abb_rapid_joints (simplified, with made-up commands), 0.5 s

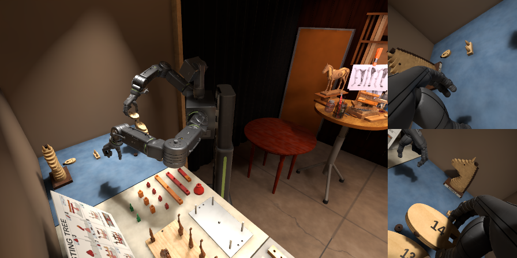R joints 128 31 -105 109 101 -54 42, 468 5 250, -5 5 -100, 78 62 0, 38, tips 12 13 104, 20 66 105, 6 63 105, -8 36 47, -18 35 42. L joints 124 75 -118 114 90 -56 17, 502 301 150, 0 0 -100, -92 39 0, 53, tips 12 -7 105, 20 -72 105, 5 -72 105, -8 -33 55, -18 -33 50. Torso joints 659. Base. Camera 96 1127 789, -1 -86 -51, -100 2 -2
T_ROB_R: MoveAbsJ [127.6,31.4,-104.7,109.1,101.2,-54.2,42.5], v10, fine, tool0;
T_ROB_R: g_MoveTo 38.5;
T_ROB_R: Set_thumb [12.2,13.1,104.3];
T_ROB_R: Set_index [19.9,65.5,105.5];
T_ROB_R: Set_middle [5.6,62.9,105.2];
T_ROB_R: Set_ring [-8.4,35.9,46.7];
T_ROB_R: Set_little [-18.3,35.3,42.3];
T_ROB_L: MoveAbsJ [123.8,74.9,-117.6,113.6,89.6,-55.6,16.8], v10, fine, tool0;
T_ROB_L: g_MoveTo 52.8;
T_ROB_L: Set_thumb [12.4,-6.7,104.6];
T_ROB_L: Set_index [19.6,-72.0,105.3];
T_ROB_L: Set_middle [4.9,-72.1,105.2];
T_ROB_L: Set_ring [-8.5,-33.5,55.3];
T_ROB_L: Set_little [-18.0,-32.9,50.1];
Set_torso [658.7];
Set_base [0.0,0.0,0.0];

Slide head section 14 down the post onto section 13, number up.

T_ROB_R: MoveAbsJ [128.6,36.3,-105.8,117.6,97.3,-51.7,46.8], v80, fine, tool0;
T_ROB_R: g_MoveTo 22.5;
T_ROB_R: Set_thumb [14.2,37.2,99.4];
T_ROB_R: Set_index [18.9,52.5,103.5];
T_ROB_R: Set_middle [4.6,52.8,102.1];
T_ROB_R: Set_ring [-8.9,35.4,47.2];
T_ROB_R: Set_little [-18.3,35.3,43.3];
T_ROB_L: MoveAbsJ [123.8,74.9,-117.6,113.6,89.6,-55.7,16.8], v10, fine, tool0;
T_ROB_L: g_MoveTo 52.6;
T_ROB_L: Set_thumb [12.5,-6.4,104.6];
T_ROB_L: Set_index [19.6,-72.4,105.3];
T_ROB_L: Set_middle [4.8,-72.2,105.2];
T_ROB_L: Set_ring [-8.5,-33.5,55.6];
T_ROB_L: Set_little [-17.5,-32.9,49.3];
